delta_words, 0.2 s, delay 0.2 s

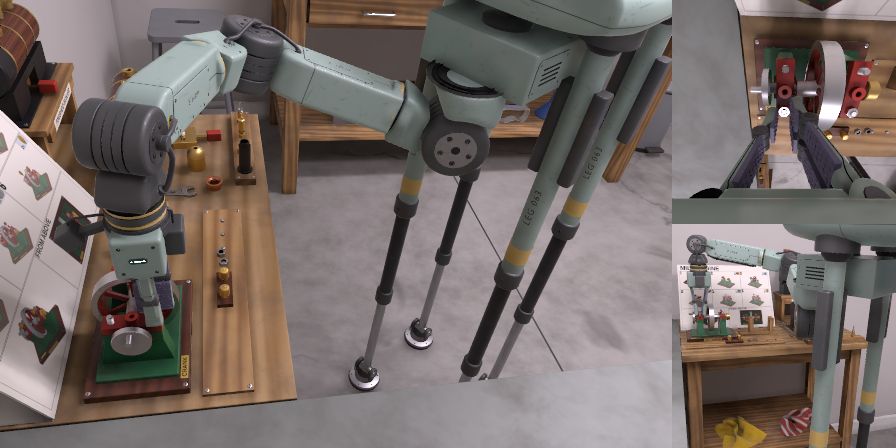R -177 548 455, 0 100 0, -20 0 98, 14. Base. Camera 666, 6 65 76, 100 -9 0

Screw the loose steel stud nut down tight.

R near 3 cw 44 close 4 B500500500
